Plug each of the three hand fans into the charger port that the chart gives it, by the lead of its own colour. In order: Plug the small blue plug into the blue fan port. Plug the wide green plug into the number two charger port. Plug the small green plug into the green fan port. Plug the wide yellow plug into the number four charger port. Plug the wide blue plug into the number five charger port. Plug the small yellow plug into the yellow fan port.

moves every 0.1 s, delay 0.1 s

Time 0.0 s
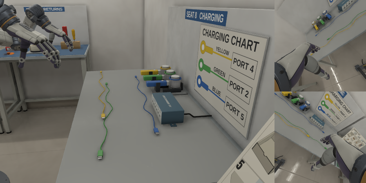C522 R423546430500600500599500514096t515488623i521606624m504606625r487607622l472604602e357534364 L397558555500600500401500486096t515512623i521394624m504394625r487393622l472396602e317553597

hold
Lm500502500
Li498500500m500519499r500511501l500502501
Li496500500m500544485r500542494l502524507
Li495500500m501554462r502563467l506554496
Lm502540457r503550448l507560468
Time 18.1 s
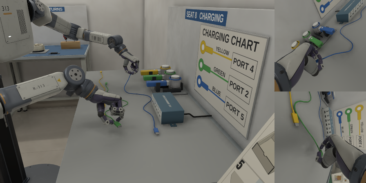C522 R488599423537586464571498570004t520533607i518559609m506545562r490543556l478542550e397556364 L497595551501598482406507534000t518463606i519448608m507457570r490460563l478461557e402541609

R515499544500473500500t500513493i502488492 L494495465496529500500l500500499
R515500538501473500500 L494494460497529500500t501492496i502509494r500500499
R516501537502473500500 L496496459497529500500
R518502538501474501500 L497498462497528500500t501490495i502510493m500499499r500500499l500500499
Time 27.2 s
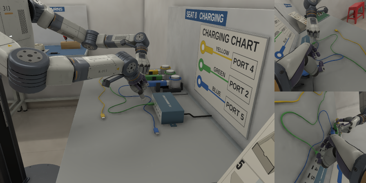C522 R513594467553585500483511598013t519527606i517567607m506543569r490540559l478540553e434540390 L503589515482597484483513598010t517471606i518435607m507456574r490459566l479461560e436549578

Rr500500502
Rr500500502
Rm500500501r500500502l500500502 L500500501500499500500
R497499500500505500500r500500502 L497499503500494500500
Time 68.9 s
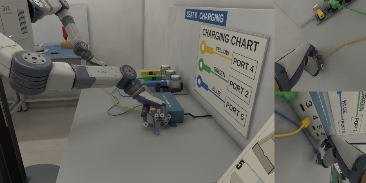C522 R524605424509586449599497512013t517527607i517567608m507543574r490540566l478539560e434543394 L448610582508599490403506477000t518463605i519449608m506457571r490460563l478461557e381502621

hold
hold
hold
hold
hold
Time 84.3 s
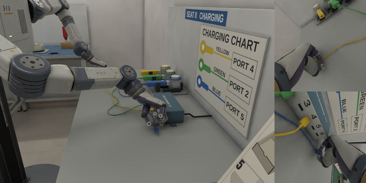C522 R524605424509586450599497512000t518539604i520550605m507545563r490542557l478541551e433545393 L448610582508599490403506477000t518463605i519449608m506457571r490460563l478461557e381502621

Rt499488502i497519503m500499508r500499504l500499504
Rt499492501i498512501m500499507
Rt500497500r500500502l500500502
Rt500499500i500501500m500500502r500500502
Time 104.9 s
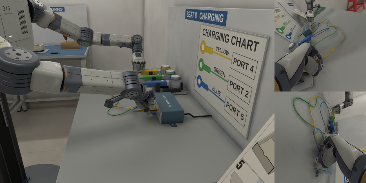C522 R519602448552584511489494599005t519531607i518558608m507545563r490543555l478542550e431538383 L501599565492598485482514597000t518463606i519449608m506457571r490460563l478461557e425546592

Rt498507496i502488494 L509501501t499495498i501505497m500500499l500500499
Rt498508495i503487492 L509501501
Rt498509494i503486491 L510500502t498493497i501506496r500499499
R503502500
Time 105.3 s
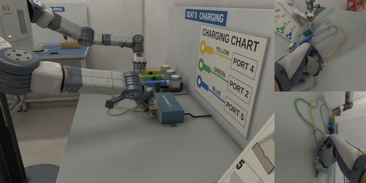C522 R519602447552584512486494599005t519532607i518558609m507545563r490543555l478542550e431539384 L503599565492598485483514598000t520464607i520449608m506457570r490460563l478461557e427546591

Rt498507495i503488493 Lt498492496i501508495m500500499r500500499l501499499
Rt498508494i502487492
Ri501486491 Lt498491495i502509494m500500498r500500499
Rt501508496i497488494
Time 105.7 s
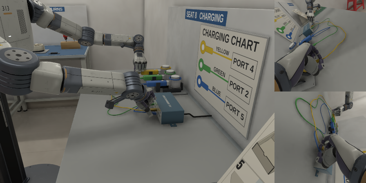C522 R519602447552584512486494599004t517533606i523558609m507545563r490543555l478542550e431539384 L503599565492599485483514598000t521463607i520448609m506456569r490459562l479460556e428546590

Rt501506497i498489495 Lt498490494i502510493r500499499l500500499
Rm500500499
Rt500505496i502490495 L509500503t498489494i503512492m500500499r500500499l500500499
L510500503
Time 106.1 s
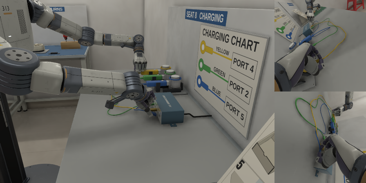C522 R519602447552584512486494599004t518532608i518558610m507545563r490543555l478542550e431539384 L503599565492599485483514598000t521462607i520448609m506456568r490458561l479460555e428546590

L511500503t498488493i502513491m500499499r500500498l500500499
L512500504
Lt498486491i503514490m500499499
hold
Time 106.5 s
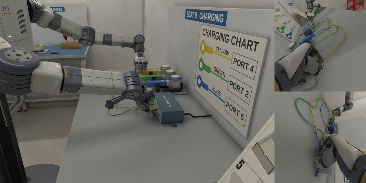C522 R519602447552584512486494599004t518532607i518558610m507545562r490543555l478542550e431539384 L504599565492598485483514598000t521462607i519449608m506456567r490458559l478460554e429545589

hold
R503503501496497500500 L506501502t498484490i503515489m500500499r500499499l500499499
R503502501492495499500t500508495i502488493m500500501l501500501 L503500501t499484490
R503502501493496499500 Lt498489493i502509492m500501501r500500501l501500501
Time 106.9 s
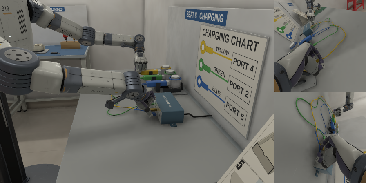C522 R519602447552584511485496599004t518532607i518558610m507545562r490543555l478542550e432538384 L504599566492599485483513598000t521462607i519449608m506455566r490458559l478459553e429546590

R503501501496498500500t501509494i503487492 L503500501t497498498i500499497m500502504r500502505l501501504
R503501500497500500500t500508495 L499500501t497505501i499491499m500503506r500500504l501502505
R503501501498500500500 L495498500t497507502i499490500r500500504l500501504
R503501501t500509495 L490492499t497507502i499491501m500500502r500500502l500501503
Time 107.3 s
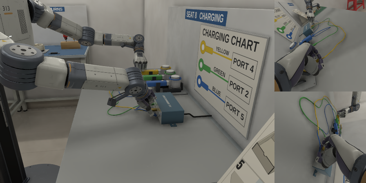C522 R520602447553585507481504598004t518532607i521557610m507545563r490543556l478542551e433536385 L504599566492599485483514598000t520462606i519445607m506458569r490459562l479460556e428546591

R504500500500500500500t500510494i499486492 L487484498t498506499i499494500m500499502r500500502l500500502
R504500500503500500500t500512493i499485490 L487479498t499503499i499497500m500498503r500500502
R503500500505500501500t501514492i500483489 L490478498t500502499r500501501
R502501500t501510495i500486492m500500499 L495486499r500501501
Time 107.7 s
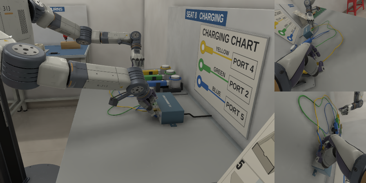C522 R521602447553585508481503598004t518532607i521557610m507545563r490543556l478542551e434537387 L499593565492599485482514598009t517470606i518436607m506457573r490459565l479461559e422545597

Ri501487492 L499495500
R501501500t500510494
Rt500512493i503485491
Rt501514491i504483489m500500501
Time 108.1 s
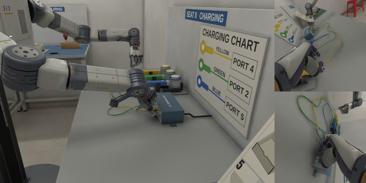C522 R522602447552585510481500598004t518532608i518557610m507545562r490543556l478542551e433537387 L497589565492599485482514597010t517471606i517435608m506457574r490460566l479461560e420544598

Rt501516490i504482488
Rt501518489i504480486
Rt501520488i505479485 L501500500
Rt501520487i505478484
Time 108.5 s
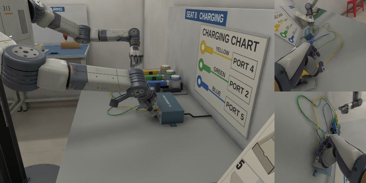C522 R522602447552585510481500598004t518532608i518557610m507545563r490543556l478542551e433537387 L497589565492598485482514597010t517471606i517435608m506456574r490460566l479461560e420544598

hold
hold
hold
R500500500t501516492i504483489
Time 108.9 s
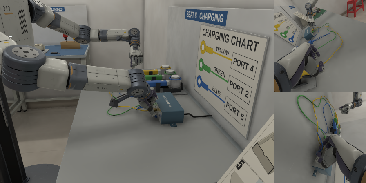C522 R522602447552585510481500598004t518532608i518557610m507545563r490543556l478542551e433537387 L498589565492598485482514597010t517471606i517435608m506456574r490460566l479461560e420543598

Rt500506497i501494497
Rt500499500i500501500
Rt500496501i500503500
Rt500496500i500504500
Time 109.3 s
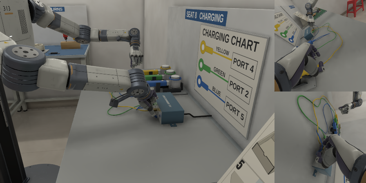C522 R521602447552585510481500598005t518531608i518558610m507545563r490543556l478542551e433537387 L498589565492598485482514597010t517471606i517435608m506456574r490460566l479461560e420544598

Rt500498499i500505499m500500501r500499501l500500501
Rt500502499i499505500
hold
R500501500501500500500
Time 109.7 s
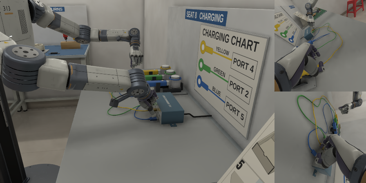C522 R522602447552585510481500598010t518529608i518563609m507545564r490542557l478542552e433537387 L498589565492598485482514597010t517471606i517435608m506456574r490460566l479461560e420544598

R498501500505502501500i500502500
R495502499509503502500
R494502499511503502500
R495502499510503502500i500499500
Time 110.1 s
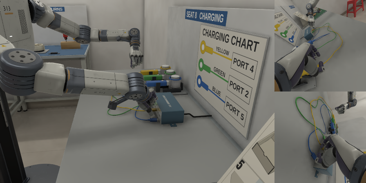C522 R520602447551585516484491598009t518530608i517565609m507545564r490542557l478542552e432540386 L498589565492598485482514597010t517471606i517435608m506456574r490460566l479461560e420544598

R496502500506502502500t499501499i500498499m500499505r500499502l500500501
R498502500i500497499m500500506r500498506l501497503
R499502500t500502499m500500506l500499503
Rm500499505l500499502
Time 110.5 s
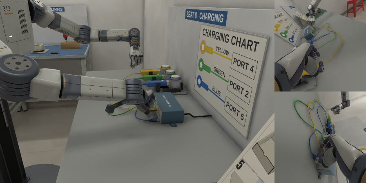C522 R519603448550584521486483598007t517531607i518563609m507545569r490540561l478540554e429543384 L498589565492598485482514597010t517471606i517435608m506456574r490460566l479461560e420544598

R500500500m500499504r500500502l500500502
Rt500503500i501494499m499499503r500500504l501499505
Rt500503500
Rt500503500i501494500m500500501
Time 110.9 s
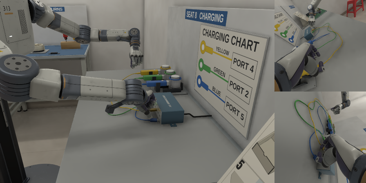C522 R519603448550584521486483598002t518534607i518559608m506543574r490540565l479539558e429543384 L498589565492598485482514597010t517471606i517435608m506457574r490460566l479461560e420544598

Rt500502500i501495500
Rt500502500i501495500
Rt499502500i500496500
Rt500503500
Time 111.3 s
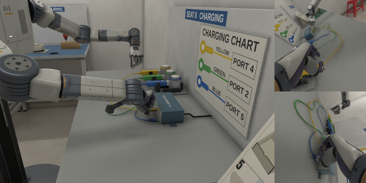C522 R519603448550584521486483598000t518537607i519553608m506543574r490540566l479539560e429543384 L498589565492598485482514597010t517471606i517435608m506456574r490460566l479461560e420543598

Rt500504500
Rt500505500
R499501500t500500499i500498499
R499502500t500502498i501496498m500500498r500500498l500500499
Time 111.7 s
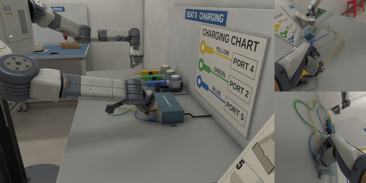C522 R519603448550584521486483598000t517540607i519552609m507543574r490540566l479539560e429543384 L498589565492598485482514597010t517471606i517435608m506456574r490460566l479461560e420543598

R501502499m500500497r500500497l500500497
R504500499m500500497r500500497
R505500500m500500497r500500497l501500497
R505500501m500500497r500501498l501501498
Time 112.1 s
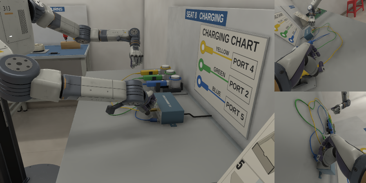C522 R519604447550584521486483598000t517539606i520551608m507543571r490540563l479539557e429544385 L498589565492598485482514597010t517471606i517435608m506456574r490460566l479461560e420544598

R505500501r500501498e503496504
R505499500l500501499
R505499500
R505501501i500499499
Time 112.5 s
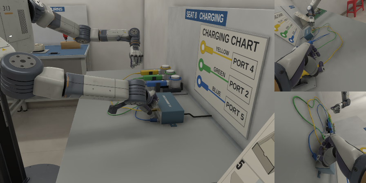C522 R521603447550584521486483598000t517539606i520550608m507543569r490541561l479540555e431543387 L498589565492598485482514597010t517471606i517435608m506456574r490460566l479461560e420543598

hold
hold
Rt500502499
hold
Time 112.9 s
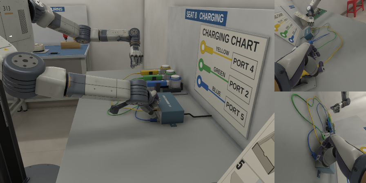C522 R522603447550584521486483598000t517539606i519550608m507543569r490541561l479540555e432543388 L498589565492598485482514597010t517471606i517435608m506457574r490460566l479461560e421543598

L501500499
R499499500 L501500493
R497497499t500501499i500500499 L502499485
R494494496499502500500t500499499i500503499m500500501r500500501l500500501 L504498470501500501500
R492492494498503500500t500494500i499508500m500500502r500500502l500500502 L506497456502500501500e510509487
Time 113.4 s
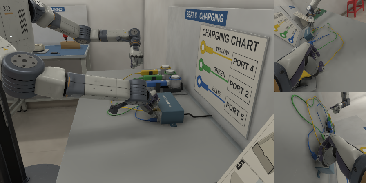C522 R522603447550584521486483598000t517539606i519551608m507543569r490541561l479540555e431542387 L498589562492598485482514597010t517471606i517435608m506456574r490460566l479461560e421544598

R490494492497505499500t501491502i499511501m500499504l500500503 L506498450502500500500
R488497493496507500500t500493501i498510501r500500502l500500502 L507499449502500500500
R487502496495507500500i499505500m500500502r500500502l500500502 L507500450
R488507498495507500500m500501502 L507501451501500501500
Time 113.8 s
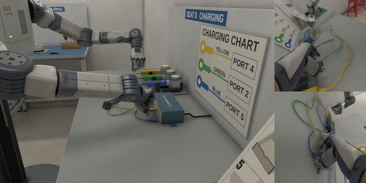C522 R517601444551585514493488599005t518532607i518562608m507543572r490541563l479540558e428539379 L501588542491599488482511598010t517471606i517435608m506456574r490460566l479461560e426547591

R491511499495507500500r500500502l500499501 L506503451502499501500
R494513499495507500500e502489497 L506502450
R496513500496505500500r500499501e505490501 L506503454501500500500
R498511501497504500500 L505503462501500500500
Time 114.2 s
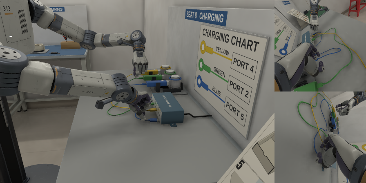C522 R513605443552585502504495600008t517531607i518564608m507543574r490541566l478539559e427535375 L503589520490599490482508598010t517471606i517435608m506456574r490460566l479461560e433550582

R499508501 L503503473501500500500
R500505501t500501500i500499500 L503501484501500500500
L501501493
L500501498
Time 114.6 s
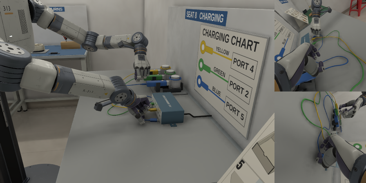C522 R513608443552585498507498600008t517531607i518563608m507543574r490540566l478539559e428534376 L505590508489599492482506598010t517471606i517435608m506456574r490460566l479461560e437551574

Ri500499500
R500501500t501500500
hold
R500502500
Rt501504500i501495500
hold
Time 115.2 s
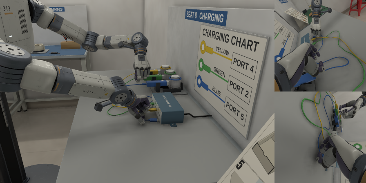C522 R513608444552585498507498600006t517532606i518562608m507543574r490540566l478539559e428534376 L505590507489599492482506598010t517471606i517435608m506456574r490460566l479461560e438551574

Rt500504500i500495500
Ri500495500
Rt500502500i501495500
Rt500502500i501495500
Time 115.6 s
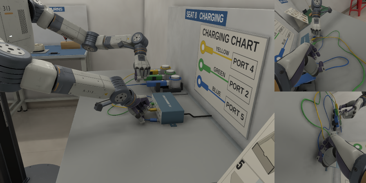C522 R513608444552585498507498600000t517536606i518557608m507543574r490540566l478539559e428534376 L505590508489599492482506598010t517471606i517435608m506456574r490460566l479461560e437551574

Rt500497500i501495500
Ri500495500
hold
Ri501496499
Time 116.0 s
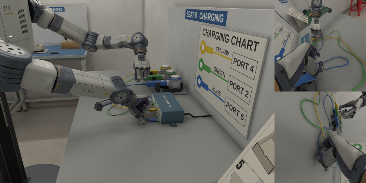C522 R513608444552585498507498600000t518534606i519552608m507543574r490540566l478539559e428534377 L505590508489599492482506598010t517471606i517435608m506456574r490460566l479461560e437551574

R500502498t500503499
Rt501511495i502491494m500500498r500500498l501500499
Rt502518491i503486490m500500497r500500497l501500497
Rt502519489i503484488m500500497
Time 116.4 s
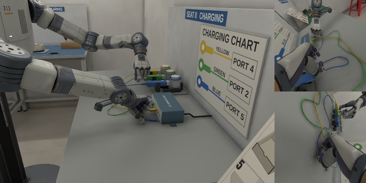C522 R513608444552585498507498600000t518536605i520549607m507544573r490540565l479539558e428534376 L505590508489599492482506598010t517471606i517435608m506456574r490460566l479461560e438551574

Ri504484488m500500497r500500497l501500497
R500502500t503518489m500500497r500500497
Rm500500497l500501498
Rm500500497r500500497l500500498
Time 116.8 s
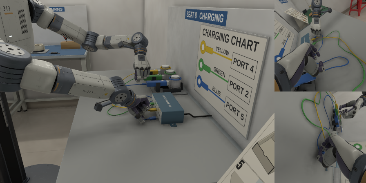C522 R513608444552585498507498600000t517538606i520549607m507544569r491540561l479539555e428534376 L505590508489599492482506598010t517471606i517435608m506456574r490460566l479461560e438551574

Ri504483487m500500497l500500498
Rm500500497r500501497l500501498
Rt503519488m500500497
R500502499l500501499
R498502498m500501498r499501499l500501499
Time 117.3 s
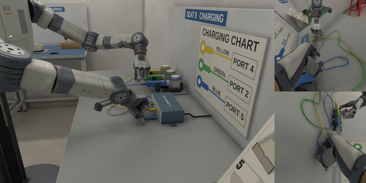C522 R513608444552585498507498600000t517537606i520549607m507544565r491541558l479541552e428534376 L505590508489599492482506598010t517471606i517435608m506456574r490460566l479461560e438551574

R495502496
R489502491r499501499
R484502486r500501499
R484502483r500502499
